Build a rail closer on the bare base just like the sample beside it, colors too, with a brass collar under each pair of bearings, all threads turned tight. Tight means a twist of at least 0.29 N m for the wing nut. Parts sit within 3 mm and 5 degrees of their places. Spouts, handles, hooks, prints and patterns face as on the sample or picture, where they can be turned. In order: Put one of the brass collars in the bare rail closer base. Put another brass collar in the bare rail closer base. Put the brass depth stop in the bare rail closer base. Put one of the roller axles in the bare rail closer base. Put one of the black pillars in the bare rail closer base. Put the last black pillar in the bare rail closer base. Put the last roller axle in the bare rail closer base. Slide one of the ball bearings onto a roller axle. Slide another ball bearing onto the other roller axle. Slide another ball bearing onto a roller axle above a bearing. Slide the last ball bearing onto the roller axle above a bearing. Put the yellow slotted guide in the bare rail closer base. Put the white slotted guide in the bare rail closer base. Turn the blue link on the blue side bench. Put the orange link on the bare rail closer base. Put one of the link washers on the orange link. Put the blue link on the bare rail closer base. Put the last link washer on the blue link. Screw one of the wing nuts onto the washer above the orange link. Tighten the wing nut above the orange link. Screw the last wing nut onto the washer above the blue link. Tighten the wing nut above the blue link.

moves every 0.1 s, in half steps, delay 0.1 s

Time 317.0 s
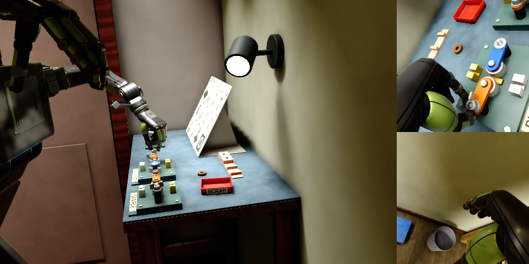C515 R459503367500600501600500495096t515488623i521606624m504606625r487607622l472604602e378504363 L456588558499600500415499552009t516471624i516436625m506457574r490460566l479461560e386520626

L500500503499552499500
L500500503499552499500t496500500
L502500504499552499500t495500500
L502500504499552499500t493499500
L503498503499552499500i500501500
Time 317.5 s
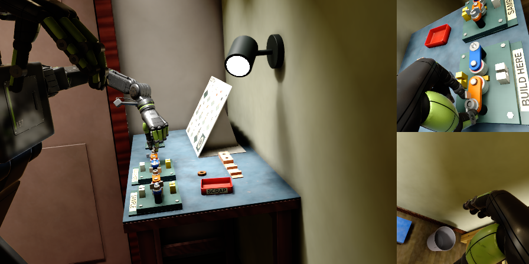C515 R459503367500600501600500495096t515488623i521606624m504606625r487607622l472604602e378504363 L456588558499600500446500584010t520471625i515435625m506457574r490460566l479461560e388520625

L501498501497554500500t490500500i500502500e536494486
L500498500497554500500t489500500
L499498499499544499500t485499499i501504499
R497498500 L497498500500498500500t483499499i501506499
Lt481498499i501507499
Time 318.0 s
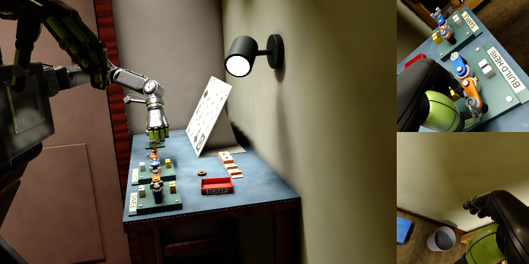C515 R459503368500600501600500495096t515488623i521606624m504606625r487607622l472604602e378504363 L456588558499600499487500599013t526472625i514432626m506457574r490460566l479461560e397519622

Lt481497498i501508499
Lt482496498
Lt482495497i502510497
R499498501 Lt478496496i502508497
L501498501501480499500t477497496
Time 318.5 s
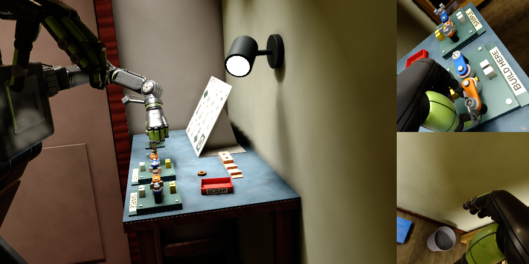C515 R459503368500600501600500495096t515488623i521606624m504606625r487607622l472604602e378503363 L456588558498600500478500598014t523474625i514432626m506457574r490460566l479461560e395520623

L499498501501448499500t479494496
L493498502500434500500t503500501i500503499
L494486500499454499500t513503503i500498501
L497476500t514508503i499491501
L499466501500502500500t509514501i499484501
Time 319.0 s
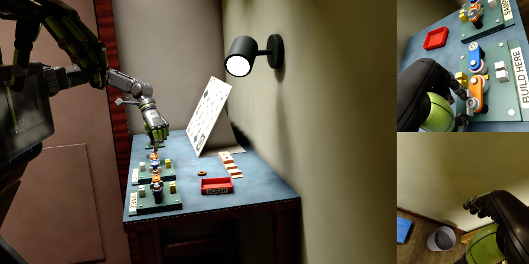C515 R459502368500600501600500495096t515488623i521606624m504606625r487607622l472604602e378504363 L456587558499600499444500583010t505472623i516438624m506457574r490460566l479461560e388520625

L496458504500512500500t507513500
L492466515500528500500t502507500
L490478523500546500500t501501500
L489494533499562499500t499499500
L488510538499574499500e531494490
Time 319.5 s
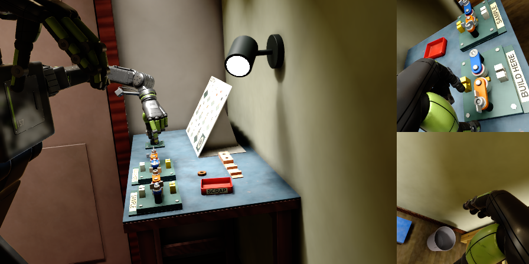C515 R459503368500600501600500495096t515488623i521606624m504606625r487607622l472604602e378503363 L455579561499600500461500592031t516486624i515422625m506457574r490460566l479461560e387519626

L487518539499580499500e542492486
L487518539499582499500
L487518539500582500500
L485516538501582499500
L484518539501582499500
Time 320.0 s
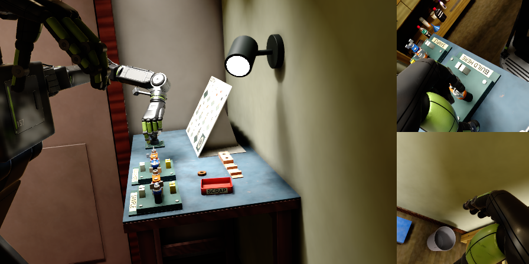C515 R459503368500600501600500495096t515488623i521606624m504606625r487607622l472604602e378503363 L452583572500600499532501595030t515485624i515422625m506457574r490460566l479461560e397518622

L485518541501582499500e544496478
L487520539501580499500
L487518539501578499500
L488524535501570499500
L489528528501556499500
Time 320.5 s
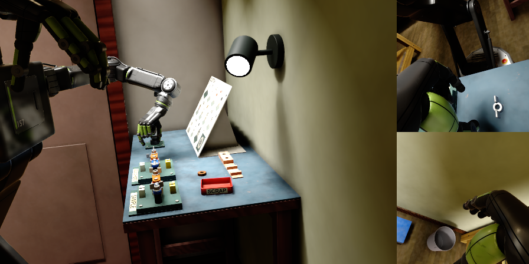C515 R459503368500600501600500495096t515488623i521606624m504606625r487607622l472604602e378504363 L449588582501600500589499547030t515485624i515422625m506457574r490460566l479461560e407519617

L493530517500538500500
L496526510500522500500
L498516506
hold
hold
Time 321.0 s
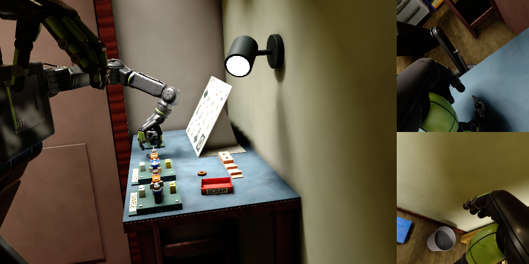C515 R459502368500600501600500495096t515488623i521606624m504606625r487607622l472604602e378504363 L447596586501600500599499516030t515485624i515422625m506457574r490460566l479461560e410521616

hold
L496504502500502500500
L495510503e503496500
L495520503500502500500
L496528502501502499500
L496528502
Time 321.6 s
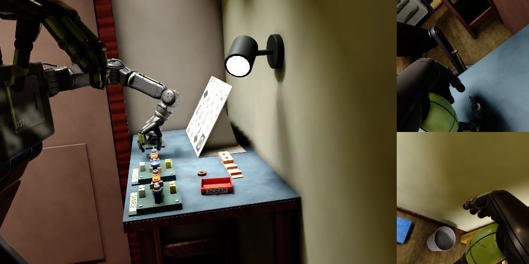C515 R459502368500600501600500495096t515488623i521606624m504606625r487607622l472604602e378504363 L447598587501600500599499515030t515485624i515422625m506457574r490460566l479461560e410521616

L499520501
L499510501
hold
hold
Lt500495500i500505500
hold
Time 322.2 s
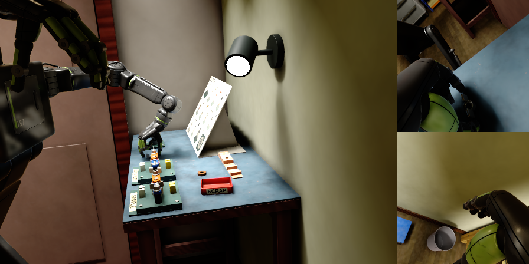C515 R459503368500600501600500495096t515488623i521606624m504606625r487607622l472604602e378504363 L447603587502600500599498515030t515485624i515422625m506457574r490460566l479461560e411523615

Lt500495500
Lt500496500i500504500
Lt500496500i500504500
Lt500501500i500504500
Lt500497499m500500499r500500499
Lt501494499i501505499m500500497r500500497l501500497
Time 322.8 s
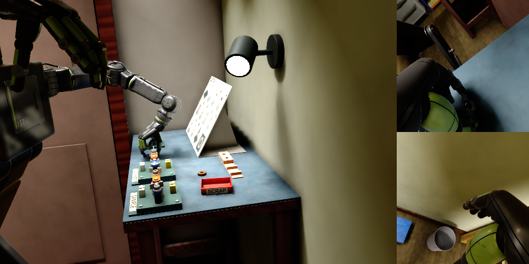C515 R459503368500600501600500495096t515488623i521606624m504606625r487607622l472604602e378504363 L447603587502600500599498515022t515480625i515428625m506457574r490460566l479461560e411523615

Li501504499
Lt500493499i500505499m500500497r500500497
Lm500500497r500500497l500500498
Lm500500497l500500498
Li501506499m500500497r500499497l500499498
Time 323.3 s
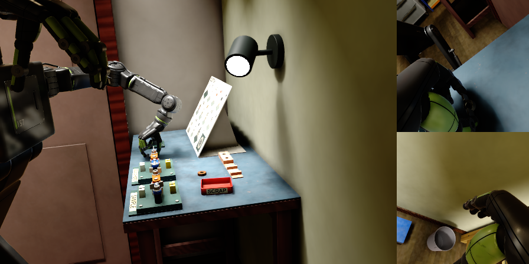C515 R459503368500600501600500495096t515488623i521606624m504606625r487607622l472604602e378504363 L447603587502600500599498515021t515479624i515428625m506457570r490460562l479461556e411523615

L499494499
L499484499
L499466501
L499448501
L499434501
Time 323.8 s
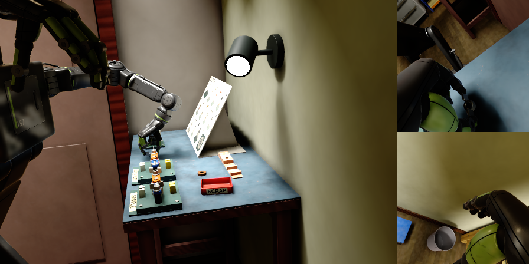C515 R459503368500600501600500495096t515488623i521606624m504606625r487607622l472604602e378504363 L447600587502600500599498514021t515479624i515428625m506457567r490459560l479460554e410522616

L497424500
L501426493499498501500e496476502
L504436480499496501500e503476497
L509454457501490501500e519484488
L513474434501484501500e531490480
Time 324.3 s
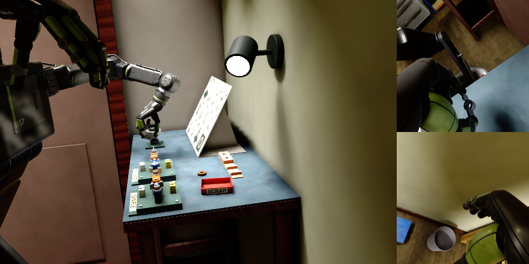C515 R459502368500600501600500495096t515488623i521606624m504606625r487607622l472604602e378503363 L447581585502600499599499516021t515479624i515428625m506457567r490459560l479460554e408516617

L517490414500480500500e541492472
L521500401500476500500e545498468
L522504397500476500500e551504460
L521506395497476500500e547498459
L521506395497474500500
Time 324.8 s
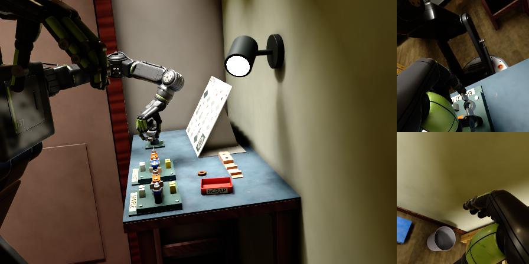C515 R459503368500600501600500495096t515488623i521606624m504606625r487607622l472604602e378503363 L452579561501600501594499535021t515479624i515428625m506457567r490459560l479460554e419515609

L522504397499474499500
L520506402499476499500
L519512412499478499500e538504454
L514516433499482499500
L509516457499488499500
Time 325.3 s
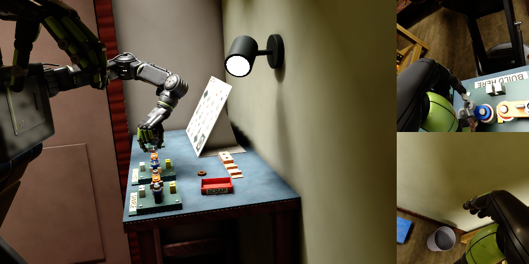C515 R459503367500600501600500495096t515488623i521606624m504606625r487607622l472604602e378504363 L458581534500600500584500555021t515479624i515428625m506457567r490459560l479460554e431515596

L503514479
L501504493
hold
hold
Lt501495499m500499499l500499499
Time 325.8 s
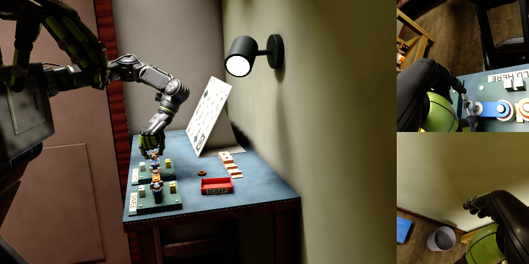C515 R459503368500600501600500495096t515488623i521606624m504606625r487607622l472604602e378504363 L460584527500600500581500559021t515479624i515428625m506457567r490459560l479460554e434517592

L499500504
L499504507
L499508507
L499508504
L499506501
L499506501
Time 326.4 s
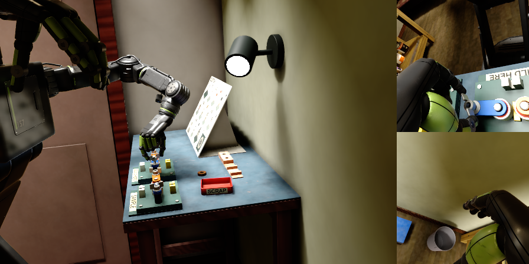C515 R459503367500600501600500495096t515488623i521606624m504606625r487607622l472604602e378504363 L460585528500600500581500559022t515479624i515428625m506456566r490459559l478459553e434518592

L499506501
L497506503
hold
L497498503
hold
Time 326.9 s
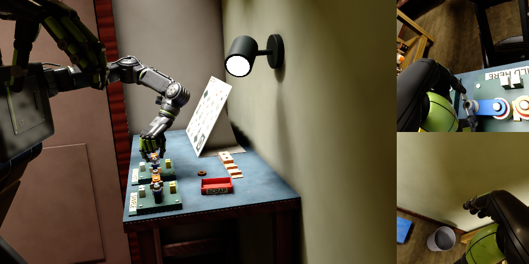C515 R459503367500600501600500495096t515488623i521606624m504606625r487607622l472604602e378504363 L460587528501600500581500559021t515478624i515428625m506456566r490459559l478459553e434519592

hold
hold
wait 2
L499498504500544500500
L499498504500590500500e540504434
L499500501500608500500e542494420
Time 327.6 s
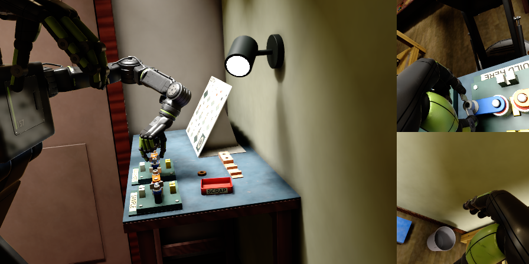C515 R459502368500600501600500495096t515488623i521606624m504606625r487607622l472604602e378504363 L460586528501600500592499539021t515478624i515428625m506456566r490459559l478459553e435519590

L499500501500602500500t501496500i501505499
L499498504500562500500t500499500i500502500
L499496504500522500500t499501500i500499500
L499500504t499503500i500497500
Lt499503500i500496500
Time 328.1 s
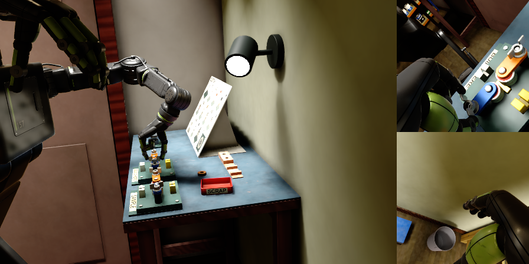C515 R459502367500600501600500495096t515488623i521606624m504606625r487607622l472604602e378504363 L460586528500600500598500481023t516480624i515427625m506456566r490459559l478459553e441518577

Lt500503500i500497500
Li500498500m500501503r500500502l500501502
Lm500501505r500500503l500502503
L497498500500492500500t500501500m500500506r500500504
L497498503500456500500m500500505l501501503
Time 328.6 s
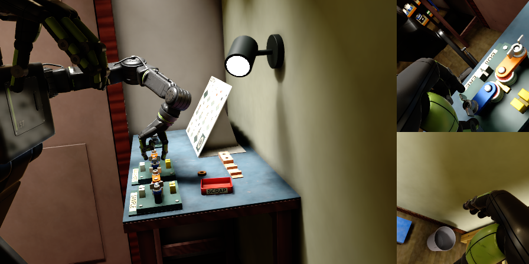C515 R459503367500600501600500495096t515488623i521606624m504606625r487607622l472604602e378504363 L460586528500600500598500482028t515483624i515423625m506457570r490459562l478460556e442518577

L500498503500424500500t500499500r500501504l501500503e483502541
L511496496499442499500t500495500i501505500m500500501r500501502
L519496490499474499500t500498500i500503500m500500501r500501502l500500502
L507498507500480500500t500496500i500504500m500499500r499500500l500500501
L493498529500472500500t500501500i500499500m500500501r500500501
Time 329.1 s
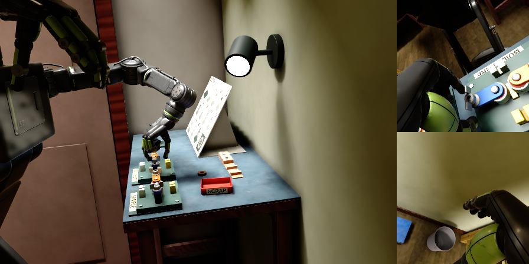C515 R459502368500600501600500496096t515488623i521606624m504606625r487607622l472604602e378504363 L463586527501600500597500524024t515480624i515426625m506457574r490460566l479461559e440519582

L496498544499468499500i500499500
L507498546500466500500
L516500539500466500500i501501500
L523500526500466500500e488496516
L526500510500464500500i502506500
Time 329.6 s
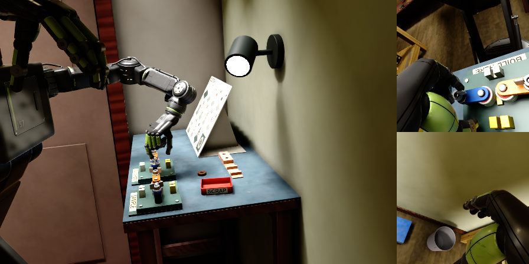C515 R459502368500600501600500495096t515488623i521606624m504606625r487607622l472604602e378504363 L465586535501600499585500553028t515481624i514420626m506457575r490460566l479461560e434520592

L528500495500464500500i501509499
L520500480500464500500i500510499
L505500473501464499500i499509499
L488498471500464497500
L473498476500464497500i498499500
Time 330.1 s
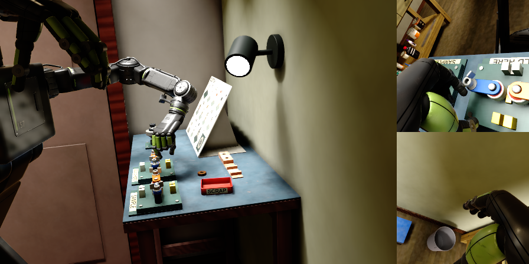C515 R459503368500600501600500496096t515488623i521606624m504606625r487607622l472604602e379504363 L469586532500600500562500578021t515481624i517432625m506457575r490460566l479461560e432520594

L460498488500464500500i498495501e470488537
L455500500500464500500i498492501e463488542
L456500514500464500500i499491501e457494545
L458502527499466501500i499490501e448494550
L465502536499466501500i500491501
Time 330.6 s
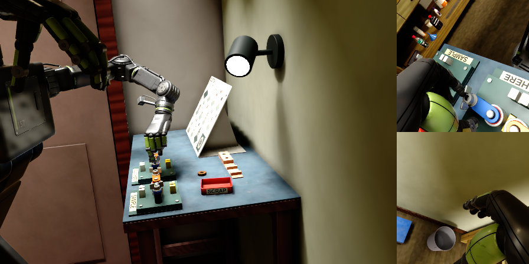C515 R459503367500600501600500495096t515488623i521606624m504606625r487607622l472604602e378504363 L460586531501600500532500595024t515481624i514428625m506457575r490460566l479461560e423517605

L481502539499466501500
L498500536501466501500
L510502531501466501500i502505500
L522502520500466500500i502509500
L532502507501464499500
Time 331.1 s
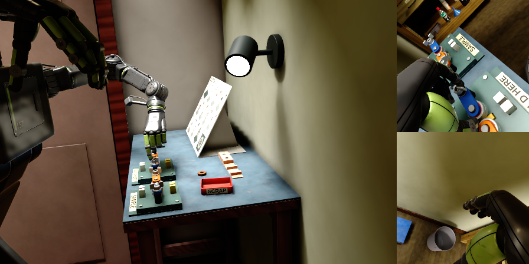C515 R458502367500600501600500495096t515488623i521606624m504606625r487607622l472604602e378504363 L458586538499600499500501600031t515481624i518413626m506457575r490460566l479461560e412517614

L535504494503462497500i497514499e508486494
L535504485503460497500i494516498e509476492
L530506478504458496500i492514498e511474491
L523504475502456494500i491509498e508484491
L506504481502456494500e499490499
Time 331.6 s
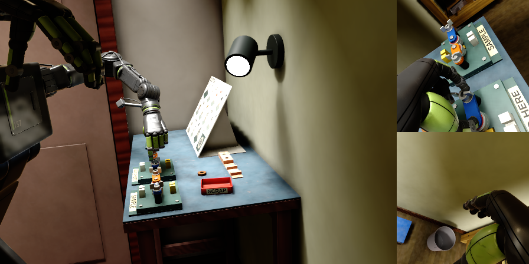C515 R457502367501600501600499495096t515488623i521606624m504606625r487607622l472604602e378504363 L459586532498600499470501595024t515481624i520428625m506457575r490460566l479461560e413514613

L472506486503460500500i496503500e489494509
L457500497501462499500i497500500e481498515
L451500507500464500500i497499500e475510516
L459500519500464500500i498500500e467516522
L475500528500464500500i498500500
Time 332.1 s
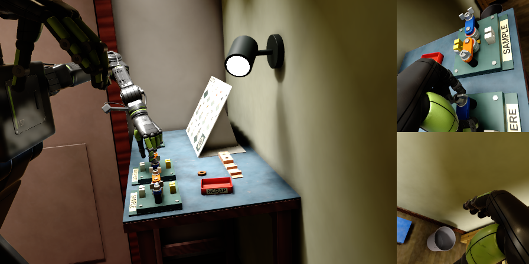C515 R459503367500600501600500495096t515488623i521606624m504606625r487607622l472604602e378503363 L453586530500600498439501579024t515481624i514427625m506457575r490460566l479461560e409513616

L492500530501462501500
L506502529501462501500
L520502523501464501500
L529500512500464500500i499504499
L532500497501462501500i499500500
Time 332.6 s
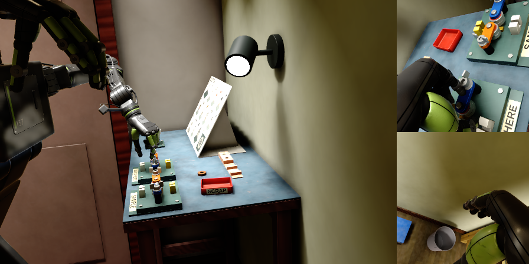C515 R459503367500600501600500495096t515488623i521606624m504606625r487607622l472604602e378503363 L453586535500600498416501555022t515481624i514430625m506457574r490460566l479461560e404517619

L530502481501462501500
L519502469503464500500i499495501e565496456
L506500460503464500500i499493501
L492498458500464500500i499492501
L478500459500464500500i499493500
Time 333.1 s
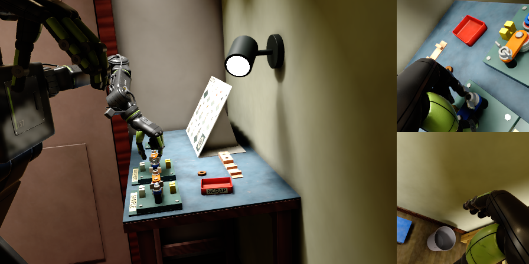C515 R459503368500600501600500495096t515488623i521606624m504606625r487607622l472604602e378504363 L457587529500600499403500523023t515481624i514429625m506457575r490460566l479461560e418517610

L467500471500466500500i500495500
L462498482500466500500i500498500
L463498499501466501500
L468500512501466501500i502506500e521504473
L479502524501464501500i501509500e515494484
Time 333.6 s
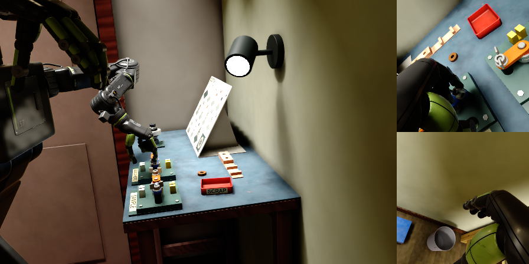C515 R459503367500600501600500495096t515488623i521606624m504606625r487607622l472604602e378504363 L451587523501600498400501490030t515481624i515415626m506457575r490460566l479461560e430520598

L491502535503462503500i499513499e509494490
L505502539504460504500i496515499e507502493
L517504541504458504500i493516498e508504488
L525506535504456504500i491514497e517506475
L530506527506454505500i490509497e526506462
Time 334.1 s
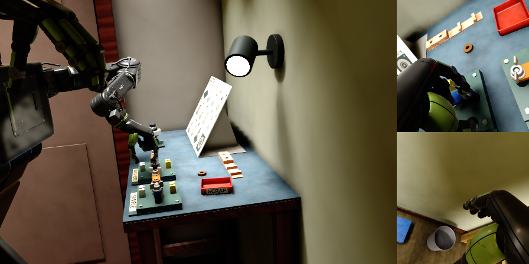C515 R459503366500600501600500495096t515488623i521606624m504606625r487607622l472604602e378504363 L454586524502600496408500462024t515481624i524427626m506457575r490460566l479461560e433520594

L525504511506454505500i490504498e532506448
L515502486504458504500i493502499e541500430
Re500500500 L508502464503460503500e542490417
L499500453501462501500i497498500e535484421
L486500458501464501500i497499500e526484432
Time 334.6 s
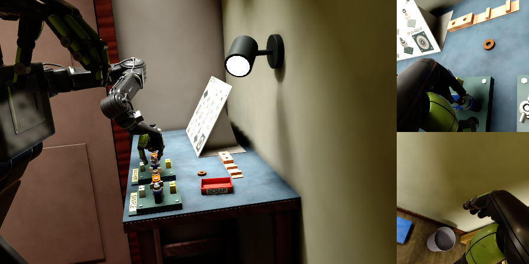C515 R459502369500600500600500496096t515488623i521606624m504606625r487607622l472604602e378503364 L459587523500600498429499430023t515481624i514430624m506457575r490460566l479461560e440520581

L476500473501466501500i497501500e518484446
L470498492500466500500i498504500e510480461
L469500508500464500500e507476474
L476500521499464501500i499507499e501478490
L485500529499466501500e497478503
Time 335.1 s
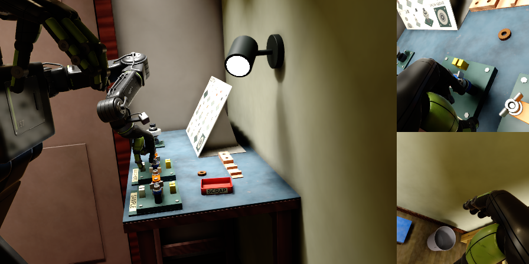C515 R459502367500600501600500495096t515488623i521606624m504606625r487607622l472604602e378504363 L454587518501600499455500411023t515481624i514428625m506457574r490460566l479461560e444515567

L492502525500478503500i498500500e497488503
Li498497500
Li498495501
Li498494501
Li498493501
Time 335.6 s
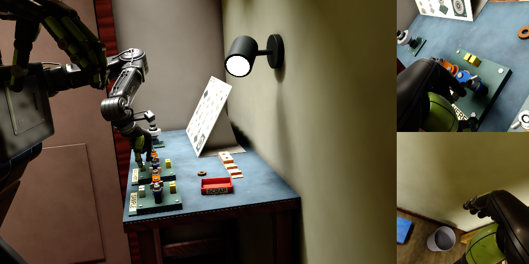C515 R459503367500600501600500495096t515488623i521606624m504606625r487607622l472604602e378503363 L453587521500600499467499405022t515481624i514431625m506457574r490460566l479461560e444511567

hold
Li499494500
Li499494500
hold
Li500495500
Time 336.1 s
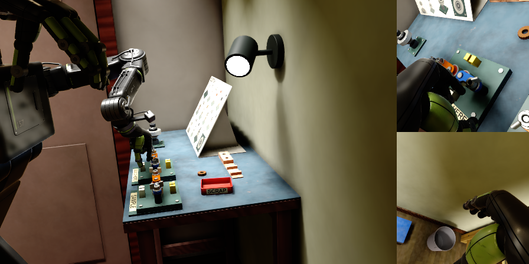C515 R459503367500600501600500495096t515488623i521606624m504606625r487607622l472604602e378503363 L453587521500600499467499405024t515481624i514426625m506457575r490460566l479461560e444511567

Li500495500
hold
Li500496500
hold
hold
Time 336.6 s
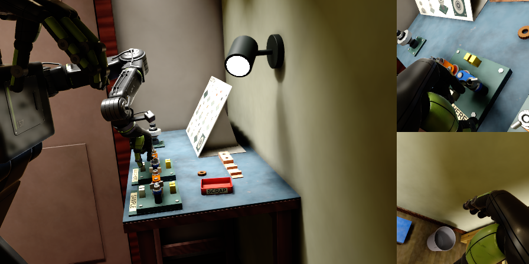C515 R459503367500600501600500495096t515488623i521606624m504606625r487607622l472604602e378503363 L453587521500600499467499405025t515481624i514425625m506457575r490460566l479461560e444511567

Li500497500
L500498506
L501496514499506499500
L503496521499512499500i501498500
L513496525500514500500
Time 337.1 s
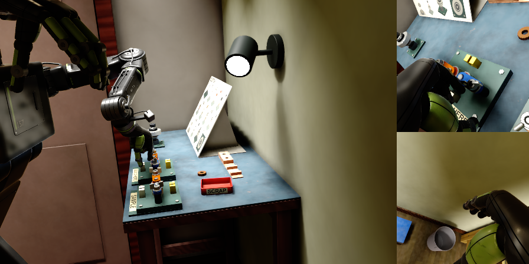C515 R459503367500600501600500495096t515488623i521606624m504606625r487607622l472604602e378503363 L453587523500600499465499407025t515481624i515425625m506457575r490460566l479461560e444511569

L521498521500514500500
L526500513500512500500
L528500501500512500500
L525498490500514500500
L519498479499514499500i500496501
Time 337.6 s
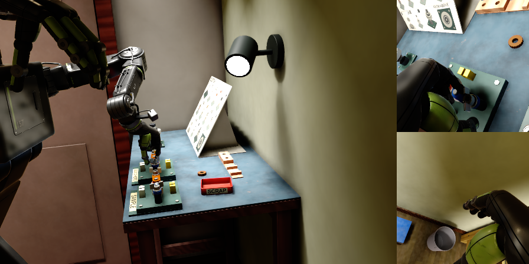C515 R459503367500600501600500495096t515488623i521606624m504606625r487607622l472604602e378503363 L459587525500600499453499412025t515481624i515426625m506457575r490460566l479461560e442510573

L508498473499514499500i500497501
L495498469499514499500
L484498473499514499500i500502500
L475498477499514499500
L465498488499514499500i501506500
